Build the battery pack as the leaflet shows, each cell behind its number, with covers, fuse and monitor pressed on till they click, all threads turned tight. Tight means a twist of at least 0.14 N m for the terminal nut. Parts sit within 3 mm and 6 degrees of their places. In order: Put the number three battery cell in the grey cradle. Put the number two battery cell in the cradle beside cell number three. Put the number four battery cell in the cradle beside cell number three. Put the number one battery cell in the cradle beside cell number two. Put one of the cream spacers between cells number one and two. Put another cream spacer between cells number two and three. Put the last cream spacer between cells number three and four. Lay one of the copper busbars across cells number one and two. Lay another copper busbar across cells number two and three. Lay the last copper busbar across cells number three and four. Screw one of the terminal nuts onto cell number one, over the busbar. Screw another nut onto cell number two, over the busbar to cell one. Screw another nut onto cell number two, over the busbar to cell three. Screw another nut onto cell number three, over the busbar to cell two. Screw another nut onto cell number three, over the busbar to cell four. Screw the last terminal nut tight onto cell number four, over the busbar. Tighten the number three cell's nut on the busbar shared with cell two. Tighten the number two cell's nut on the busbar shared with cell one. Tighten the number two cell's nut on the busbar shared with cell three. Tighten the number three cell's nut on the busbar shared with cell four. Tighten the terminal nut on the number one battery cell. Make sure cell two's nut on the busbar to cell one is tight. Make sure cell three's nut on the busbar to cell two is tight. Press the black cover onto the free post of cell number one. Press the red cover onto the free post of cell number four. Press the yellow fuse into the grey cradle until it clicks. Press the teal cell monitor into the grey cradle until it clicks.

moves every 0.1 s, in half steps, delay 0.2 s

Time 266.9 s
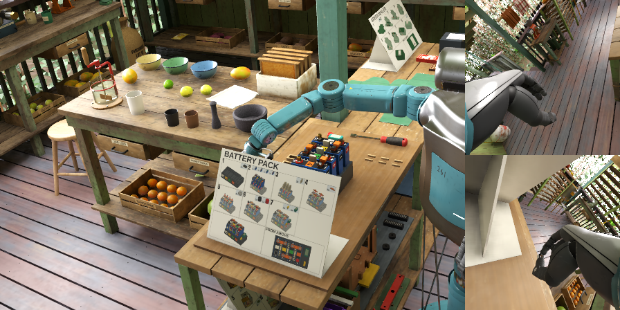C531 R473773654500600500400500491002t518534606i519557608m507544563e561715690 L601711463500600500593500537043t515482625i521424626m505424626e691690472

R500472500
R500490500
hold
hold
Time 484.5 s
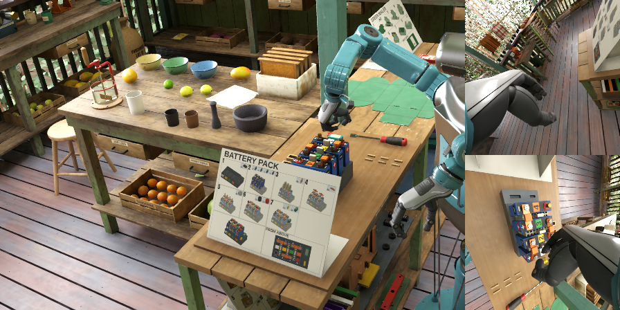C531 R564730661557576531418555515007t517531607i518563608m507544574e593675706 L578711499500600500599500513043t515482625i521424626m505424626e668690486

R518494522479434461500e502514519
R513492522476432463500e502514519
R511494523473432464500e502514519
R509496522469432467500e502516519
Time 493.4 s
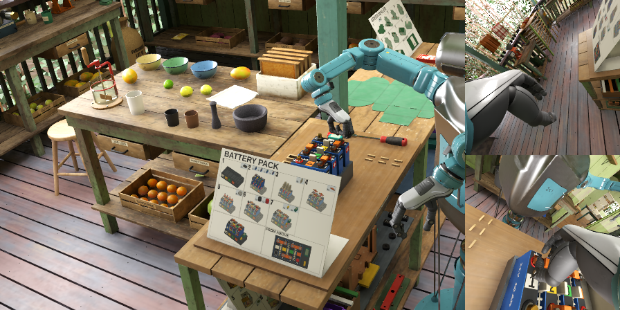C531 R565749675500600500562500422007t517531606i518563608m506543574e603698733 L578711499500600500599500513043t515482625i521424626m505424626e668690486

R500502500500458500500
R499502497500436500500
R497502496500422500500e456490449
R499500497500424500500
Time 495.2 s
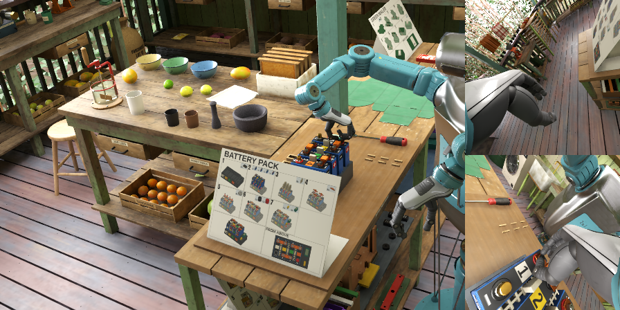C531 R565752675499600500599501484002t517534607i518559609m506543574e591699721 L578711499500600500599500513043t515482625i521424626m505424626e668690486

Rt502518489i504481487
R498500499500510500500t503520488i505480486m500500497
R497500501500528500500m500500497
R497502501498544499500m500500497e519500525
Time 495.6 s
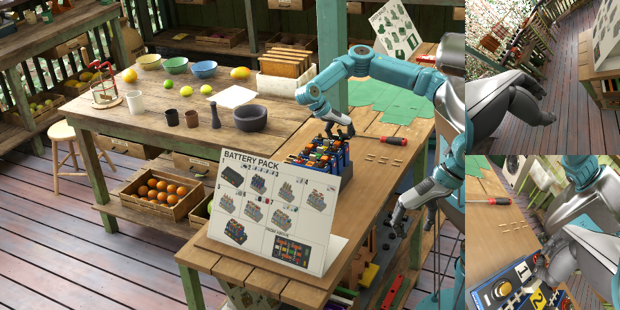C531 R565752674499600500599501484002t518534606i518559608m507543572e591699721 L578711499500600500599500513043t515482625i521424626m505424626e668690486

R497502501498550499500m500500497
R497502501500550500500
R497502501500550500500m500500497
R496502500500544500500
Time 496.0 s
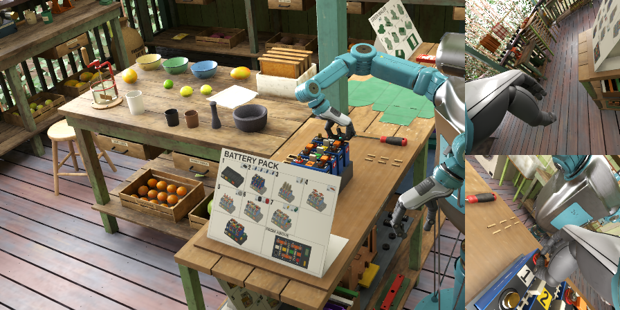C531 R565752675500600500591500459002t517534606i518559609m507543568e594699725 L578711499500600500599500513043t515482625i521424626m505424626e668690486

R496502500500534500500m500500497
R496502500500526500500e513498515
R496502500500522500500
R494502499500522500500i505479486m500502499
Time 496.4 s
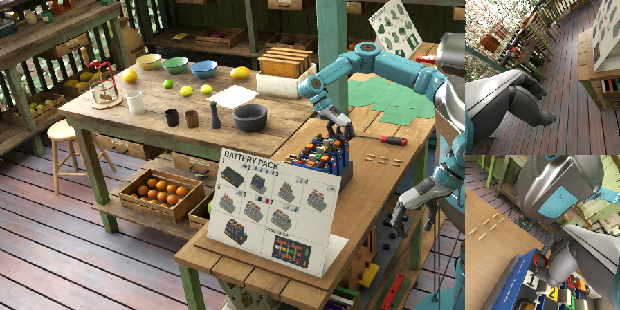C531 R565752675500600500575500434002t516534606i518559609m507543565e599700730 L578711499500600500599500513043t515482625i521424626m505424626e668690486

R494502499500520500500
R494502499497516501500
hold
R494502499500504500500
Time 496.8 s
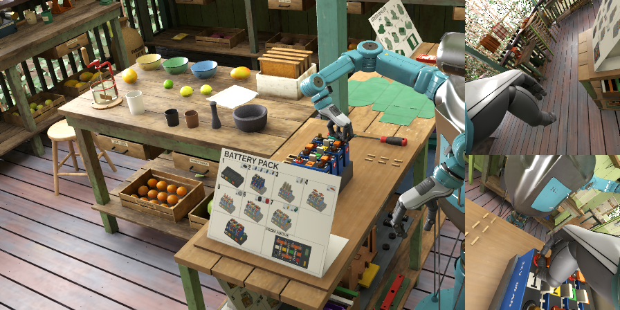C531 R565752675500600501565500424003t514534606i518559609m507545563e601700733 L578711499500600500599500513043t515482625i521424626m505424626e668690486

hold
hold
Rt505515492i503484490
R496500500t502505497i501494497
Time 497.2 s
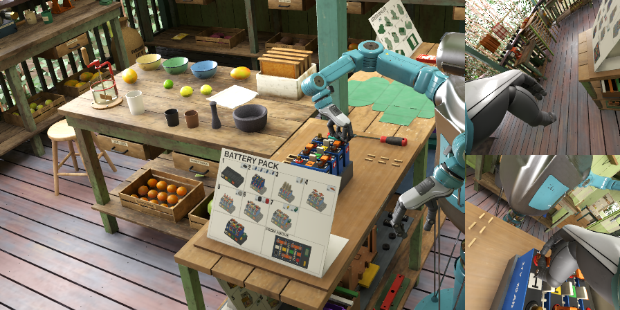C531 R565752675500600500563500422003t514534606i519559609m507545563e602700733 L578711499500600500599500513043t515482625i521424626m505424626e668690486

Rt500499500i500501500
hold
R496496500t499497500i499502500
R498490499t499496500i499503500
R500486500t500498500
R500484500t502499500m500499503
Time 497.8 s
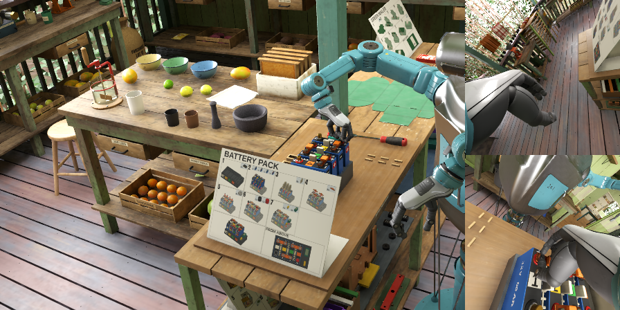C531 R564752675500600500562500422005t514533606i518561609m507545563e602700733 L578711499500600500599500513043t515482625i521424626m505424626e668690486

R500488500t503500500i500501499m500498507
Ri500500499m500498507
Rt502500500m500500506
Rm500500505
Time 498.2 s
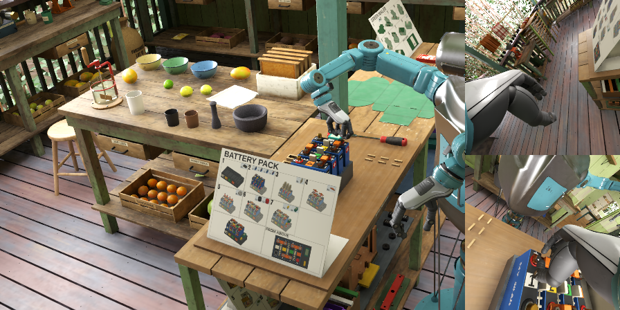C531 R564749675500600500562500422008t515531606i518563609m507544566e602699733 L578711499500600500599500513043t515482625i521424626m505424626e668690486

hold
R500502500500492500500
R500502500500476500500e484494483
R501500498500454500500
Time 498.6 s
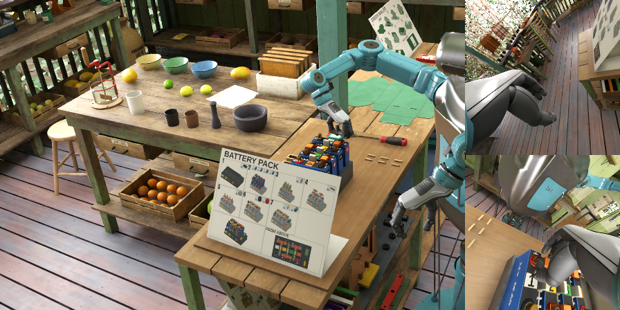C531 R564749675500600500562500422007t517531606i518563608m507543573e602699733 L578711499500600500599500513043t515482625i521424626m505424626e668690486

R499500497500436500500
R499500497500432500500e462492455
R499500497502440501500
R501506498502458501500
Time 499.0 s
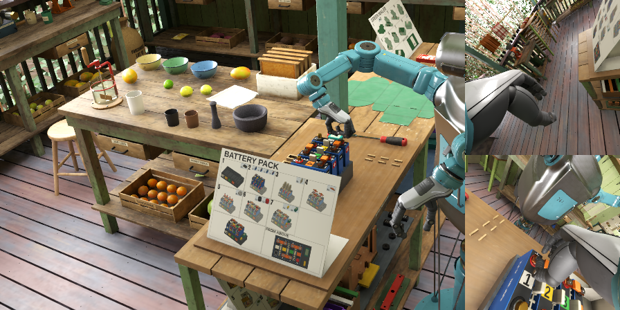C531 R565749675500600500582500443007t517531606i518563608m507543574e597699728 L578711499500600500599500513043t515482625i521424626m505424626e668690486

R501518498500478500500
R502522501
hold
hold
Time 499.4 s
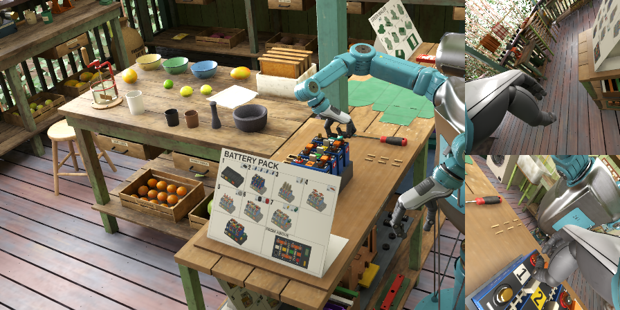C531 R565751674500600500596500472007t517531606i518563608m507543574e593698722 L578711499500600500599500513043t515482625i521424626m505424626e668690486

hold
Rt500505500i500495500
hold
Ri501495500
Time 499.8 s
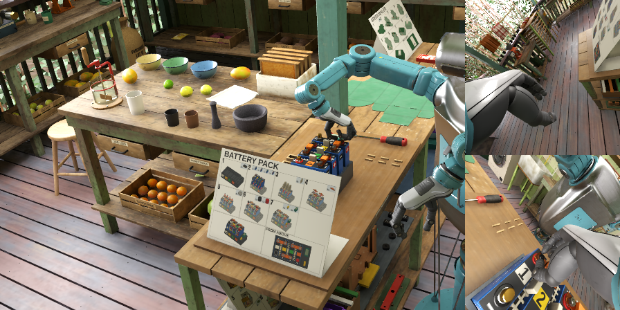C531 R565752674500600500596500472007t517531606i518563608m507543574e592699723 L578711499500600500599500513043t515482625i521424626m505424626e668690486

Rt501499500i501495500
Rt501501499i501496498
Rt501509494i502490493m500500498
Rt502517490i503484488m500500497
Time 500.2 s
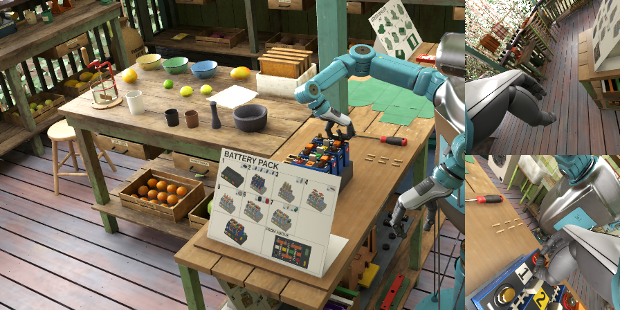C531 R565752674500600500596500472002t518534606i519558609m507543574e592699723 L578711499500600500599500513043t515482625i521424626m505424626e668690486

Rt502518489i504482488m500500497
R497500501500504500500t502520488i504481487m500500497
R497502501500512500500m500500497
R497502501500518500500m500500497
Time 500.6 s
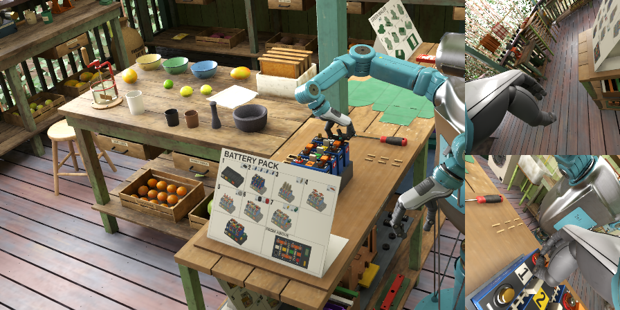C531 R565752674500600500596500472001t518534606i518558608m507543571e592699723 L578711499500600500599500513043t515482625i521424626m505424626e668690486

R497502501500520500500m500500497
R496502500500522500500
R496502500500522500500i505480486m500500497e510498512
R496502498500522500500
